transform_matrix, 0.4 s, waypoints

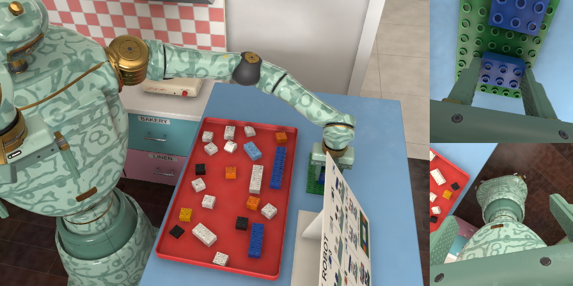R 404 -78 473, 0 0 -100, 0 -100 0, 110. L 481 607 30, 0 0 -100, 76 65 0, 46. Base. Camera 893 -48 964, -58 37 -73, 59 80 -6
right matrix: 1.000 0.001 0.001 0.404 0.001 -1.000 0.000 -0.078 0.001 0.000 -1.000 0.473; gripper: 0.110
left matrix: -0.646 0.763 0.000 0.481 0.763 0.646 0.000 0.607 0.000 -0.001 -1.000 0.030; gripper: 0.046
base: 0.000 0.000 0.000

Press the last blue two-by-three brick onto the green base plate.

left matrix: -0.646 0.763 0.000 0.480 0.763 0.646 -0.001 0.608 -0.001 -0.001 -1.000 0.026; gripper: 0.036
